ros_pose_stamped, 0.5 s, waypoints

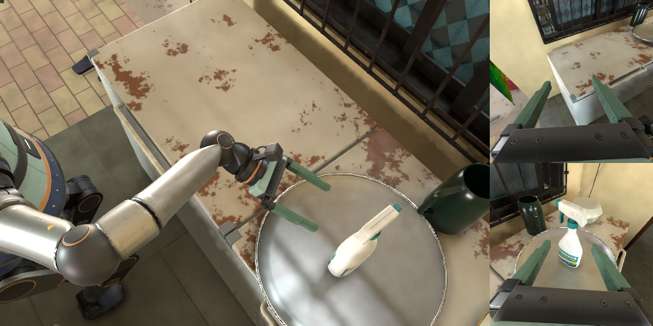R 557 -571 246, 48 -77 -42, -85 -53 -1, 80. L 292 363 291, 83 -35 -42, -40 -91 -4, 80. Camera 256 -727 981, 29 38 -88, 80 -60 0
right_pose: {position: {x: 0.5567, y: -0.5713, z: 0.2465}, orientation: {x: 0.736, y: -0.412, z: 0.471, w: 0.258}}
right_gripper: {position: 0.0799}
left_pose: {position: {x: 0.2921, y: 0.3626, z: 0.2912}, orientation: {x: 0.824, y: -0.183, z: 0.528, w: 0.096}}
left_gripper: {position: 0.0800}

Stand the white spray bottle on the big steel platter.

right_pose: {position: {x: 0.5533, y: -0.5651, z: 0.2492}, orientation: {x: 0.737, y: -0.414, z: 0.468, w: 0.259}}
left_pose: {position: {x: 0.2922, y: 0.3626, z: 0.2913}, orientation: {x: 0.824, y: -0.183, z: 0.528, w: 0.096}}
